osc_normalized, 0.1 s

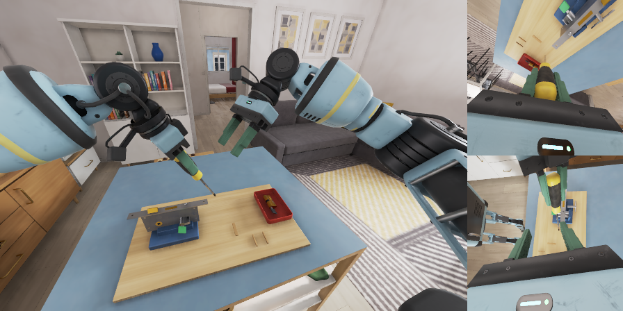R 524 -121 337, -14 64 -75, 98 21 0, 58. L 539 -19 287, 10 -41 -91, 92 38 -7, 29. Base. Camera 195 -27 508, 82 -26 -51, -30 -95 0

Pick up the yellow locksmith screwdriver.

[0.000, 0.000, 0.000, 0.000, 0.000, 0.000, -0.05, 0.019, 0.020, 0.018, 0.035, 0.116, 0.273, 1.00, 0.000, 0.000, 0.000]
